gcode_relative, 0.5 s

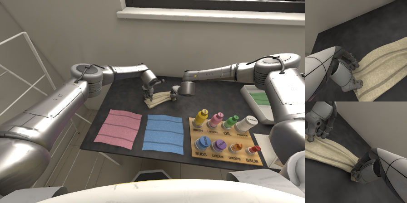R 664 -202 30, 0 0 -100, 99 14 0, 0, tips 19 53 131, 24 60 136, 6 62 136, -11 55 132. L 685 -25 26, -29 -10 -95, -90 -30 30, 39, tips 14 -23 134, 25 -78 135, 6 -79 136, -11 -79 132. Base. Head -4 52. Camera 132 -7 693, 61 -4 -79, -7 -100 0

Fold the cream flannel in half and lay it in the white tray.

T2 G91 G1 X-8.6 Y0.6 Z-0.6 A0.0 B0.0 C2.8 S37.5
